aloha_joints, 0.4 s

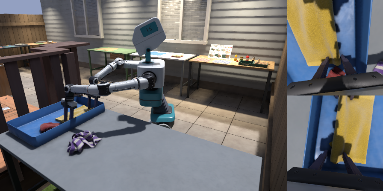R joints 100 -13 -121 53 -65 62 -4, 542 99 24, 12 9 -99, 89 -46 7, 64. L joints 87 28 -95 49 -98 78 -95, 654 314 26, 14 12 -98, -89 46 -8, 50. Torso joints 308. Base. Camera -50 1540 739, 9 -93 -37, -100 -10 -1
[1.512, 0.492, -1.655, 0.854, -1.703, 1.362, -1.652, 0.39, 1.740, -0.220, -2.118, 0.930, -1.126, 1.089, -0.063, 0.50, 0.308, 0.000, 0.000, 0.000]

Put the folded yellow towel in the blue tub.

[1.502, 0.357, -1.645, 0.621, -1.688, 1.361, -1.752, 0.05, 1.708, -0.219, -2.113, 0.842, -1.123, 1.111, -0.139, 0.13, 0.307, 0.000, 0.000, 0.000]
